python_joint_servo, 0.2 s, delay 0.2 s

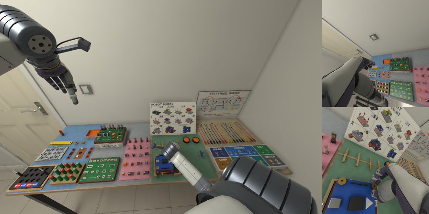R joints -10 17 -1 114 -16 -85 60, 418 -362 91, -1 0 -100, 57 -82 -1, 13, tips 11 32 124, 25 57 125, 5 62 125, -10 42 57, -22 41 51. L joints 107 12 -74 78 68 -96 61, 614 -7 589, 0 0 -100, -100 0 0, 96, tips 15 12 123, 21 -106 124, 4 -106 125, -13 -107 122, -28 -104 102. Torso joints 858. Base. Camera 120 -53 787, 65 -50 -57, -61 -80 0
right.servo_j([-0.173, 0.288, -0.013, 1.992, -0.272, -1.489, 1.046])
right.gripper.move(0.013)
right.move_thumb(0.011, 0.032, 0.124)
right.move_index(0.025, 0.057, 0.125)
right.move_middle(0.005, 0.062, 0.125)
right.move_ring(-0.010, 0.042, 0.057)
right.move_little(-0.022, 0.041, 0.051)
left.servo_j([1.861, 0.213, -1.290, 1.355, 1.186, -1.683, 1.071])
left.gripper.move(0.096)
left.move_thumb(0.015, 0.012, 0.123)
left.move_index(0.021, -0.106, 0.124)
left.move_middle(0.004, -0.106, 0.125)
left.move_ring(-0.013, -0.107, 0.122)
left.move_little(-0.028, -0.104, 0.102)
torso.move(0.858)
base.move(0.000, 0.000, 0.000)

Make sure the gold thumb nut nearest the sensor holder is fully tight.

right.servo_j([-0.173, 0.289, -0.013, 1.992, -0.271, -1.489, 1.045])
right.gripper.move(0.017)
right.move_thumb(0.012, 0.030, 0.124)
right.move_index(0.024, 0.063, 0.125)
right.move_middle(0.005, 0.063, 0.125)
right.move_ring(-0.010, 0.040, 0.059)
right.move_little(-0.021, 0.040, 0.053)
